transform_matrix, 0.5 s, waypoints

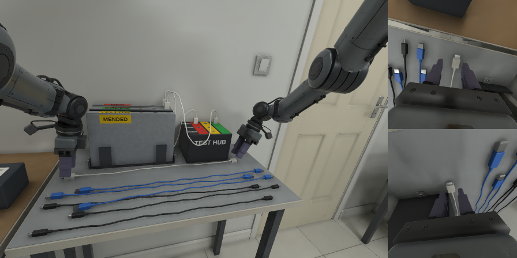R 486 -271 43, -1 42 -91, -100 -4 0, 29. L 454 359 43, -1 14 -99, 100 4 0, 46. Base. Camera -143 156 405, 89 -30 -35, -29 -95 10
right matrix: 0.034 -0.999 -0.014 0.486 -0.909 -0.037 0.415 -0.271 -0.415 -0.001 -0.910 0.043; gripper: 0.029
left matrix: -0.039 0.999 -0.005 0.454 0.989 0.039 0.142 0.359 0.142 0.000 -0.990 0.043; gripper: 0.046
base: 0.000 0.000 0.000

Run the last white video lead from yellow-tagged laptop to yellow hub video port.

right matrix: 0.031 -0.999 -0.019 0.488 -0.911 -0.036 0.411 -0.271 -0.411 0.005 -0.912 0.034
left matrix: -0.038 0.999 -0.004 0.455 0.990 0.038 0.139 0.358 0.139 0.001 -0.990 0.036
